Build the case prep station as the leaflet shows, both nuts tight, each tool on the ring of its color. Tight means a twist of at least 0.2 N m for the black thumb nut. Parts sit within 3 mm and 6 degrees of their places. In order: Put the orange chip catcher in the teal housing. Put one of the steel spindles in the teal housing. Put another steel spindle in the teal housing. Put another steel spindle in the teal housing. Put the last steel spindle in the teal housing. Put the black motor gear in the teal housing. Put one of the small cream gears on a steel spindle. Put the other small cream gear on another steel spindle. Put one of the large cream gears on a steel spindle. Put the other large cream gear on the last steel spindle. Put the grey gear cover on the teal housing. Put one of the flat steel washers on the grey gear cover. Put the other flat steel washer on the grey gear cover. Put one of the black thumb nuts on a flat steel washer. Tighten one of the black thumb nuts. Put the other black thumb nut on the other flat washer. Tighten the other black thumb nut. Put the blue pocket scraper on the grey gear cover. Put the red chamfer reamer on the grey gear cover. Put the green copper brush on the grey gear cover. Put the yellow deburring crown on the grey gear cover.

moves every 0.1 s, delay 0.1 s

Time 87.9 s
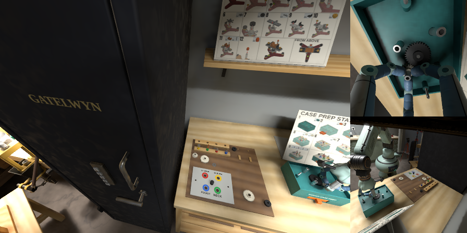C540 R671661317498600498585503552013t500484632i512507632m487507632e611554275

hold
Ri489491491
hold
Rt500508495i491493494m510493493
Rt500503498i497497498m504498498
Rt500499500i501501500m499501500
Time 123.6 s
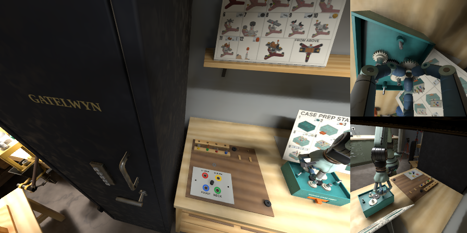C540 R659652334520596521533473591014t500485632i513507632m487507632e596539274

R501502501
R501501501
R501501501
R501501501
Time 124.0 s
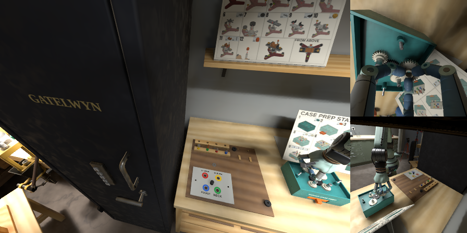C540 R659653335520596520533474591014t500485632i513507632m487507632e596540275

R501501501498500502500
R501502501496500504500
R501503501492500508500
R501502501490500510500
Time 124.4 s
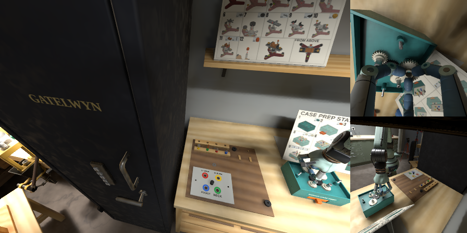C540 R659654335516597516534479592014t500485632i513507632m487507632e598543277

R501501501493500507500
hold
hold
hold
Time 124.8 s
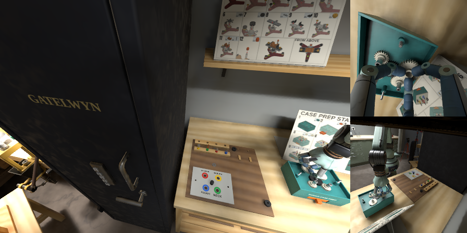C540 R659654335508599508535490593014t500485632i513507632m487507632e600547279

R501500501497500503500
R501501501495500505500
R501501501494500505500
R501501501495500505500
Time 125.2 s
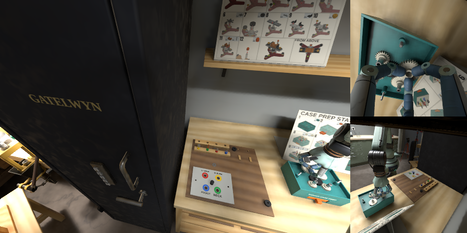C540 R660655335505600504535495593014t500485632i513507632m487507632e602549280

R500505501497500503500
R500510500
R500512500
R500513500
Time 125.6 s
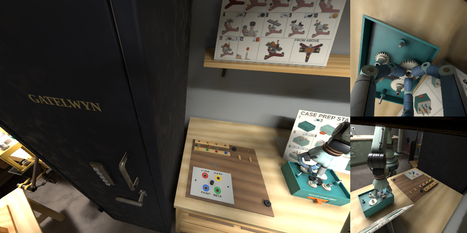C540 R660657335500600499535501593014t500485632i513507632m487507632e604554282

R500511500
R500509500
hold
hold
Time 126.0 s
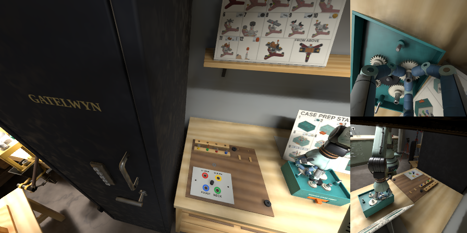C540 R660662335500600499535501593014t500485632i513507632m487507632e605556283

hold
Rt500504497i493496495m507496495
Rt500500499i499500500m501500500
Rt500498500i502501500m498501500
Rt500497500
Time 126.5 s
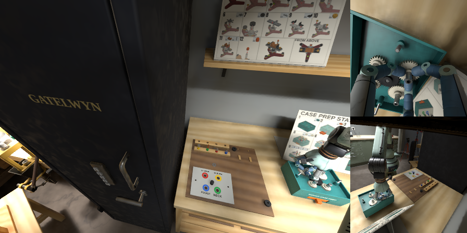C540 R660662335500600499535501593014t500485631i513508632m487507632e605556283

Ri502501500m498501500
hold
R500496500i501501500m499501500
R500488500t500499501
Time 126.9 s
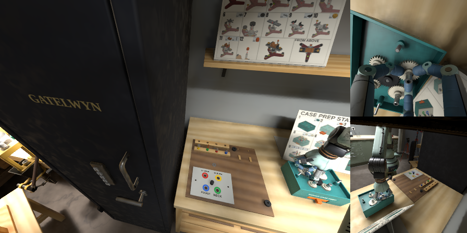C540 R660662335500600499535501593019t500482631i515509632m485509632e605556283

R498481500i501501500m499501500
R496478499
R487481498
R474486498
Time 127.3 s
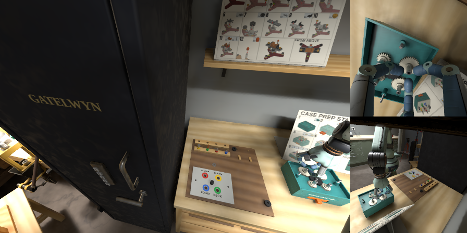C540 R657653335500600499535501594021t500481632i516510632m484509632e602550281

R465492498
R462495497500499501500
R459498497500497501500
R452499497500496500500
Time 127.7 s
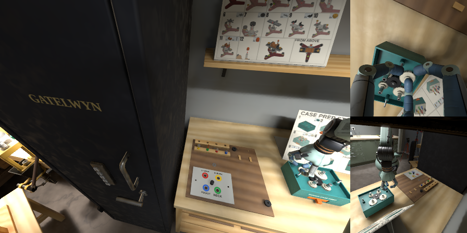C540 R641651334500600499534501594021t500481632i516510632m483510632e592541279

R447500496500497500500
R445501496500497501500
R446503496500497501500
R447503496
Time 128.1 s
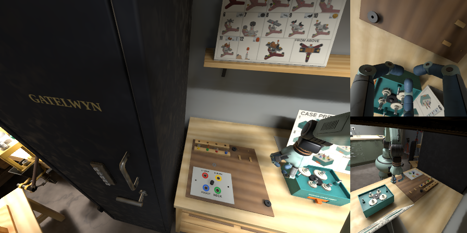C540 R620651332500600500530500596021t500481632i516510632m483510632e583534277

R447503495500498500500
R446503496500497500500
R446503496500497501500
R446503496500497501500
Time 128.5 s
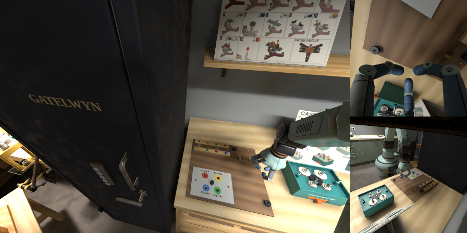C540 R597652330501600500526500597021t500481632i516510632m483510632e572529274

R446503496500497501500
R447503496500498501500
R447504496500498501500
R447505496500497501500
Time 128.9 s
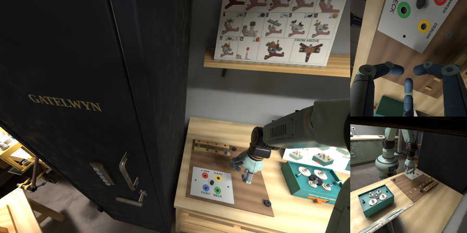C540 R573654327501600500523500597021t500481632i516510632m483510632e562525272

R451506496500496501500
R457507497500497501500
R462509498500498501500
R465512497
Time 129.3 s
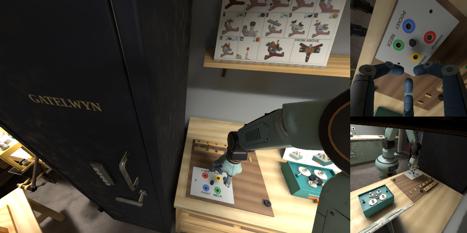C540 R551657325501600500518500598021t500481632i516510632m483510632e553525273

R472515498
R485517499
R495514500
R500507500
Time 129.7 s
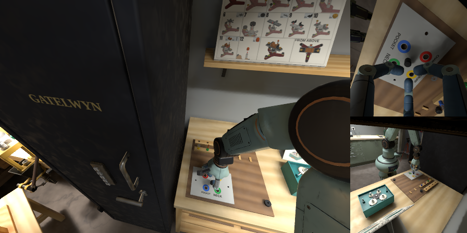C540 R543663325500600500517500598022t500481632i516510632m483510632e549527277

hold
hold
hold
R499505499t500496500i504502500m497502500
